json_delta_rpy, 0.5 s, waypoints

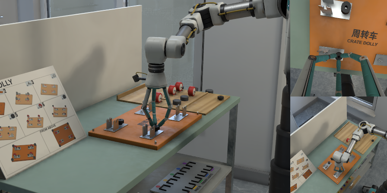R 506 30 55, -1 0 -100, -60 -80 0, 16, tips 0 -14 200, 12 7 199, -13 7 199. Base. Camera 142 1662 636, 23 -93 -27, -97 -24 0

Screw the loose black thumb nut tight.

{"arm": {"position": {"x": -0.5, "y": -0.6, "z": -5.6}, "rotation": {"roll": 0.1, "pitch": 0.1, "yaw": -66.1}, "thumb": {"thumb_x": 0.0, "thumb_y": -0.7, "thumb_z": -0.5}, "index": {"index_x": -0.5, "index_y": -0.1, "index_z": -0.1}, "middle": {"middle_x": -0.5, "middle_y": -0.7, "middle_z": 0.5}}}
